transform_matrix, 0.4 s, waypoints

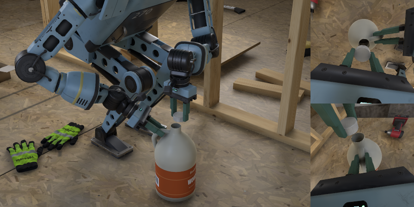R 363 -184 256, 74 38 -55, 46 -89 0, 18. L 411 -141 321, 0 0 -100, -100 4 0, 44. Camera 1279 -1221 1081, -60 66 -46, 74 67 -2
right matrix: 0.490 0.463 0.739 0.363 0.259 -0.886 0.384 -0.184 0.832 0.003 -0.554 0.256; gripper: 0.018
left matrix: -0.039 -0.999 -0.001 0.411 -0.999 0.039 0.003 -0.141 -0.003 0.001 -1.000 0.321; gripper: 0.044

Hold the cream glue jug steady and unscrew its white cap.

right matrix: 0.506 0.423 0.752 0.358 0.237 -0.906 0.350 -0.200 0.829 0.001 -0.559 0.277; gripper: 0.000
left matrix: 0.370 -0.929 -0.001 0.431 -0.929 -0.370 0.014 -0.014 -0.013 -0.004 -1.000 0.300; gripper: 0.034
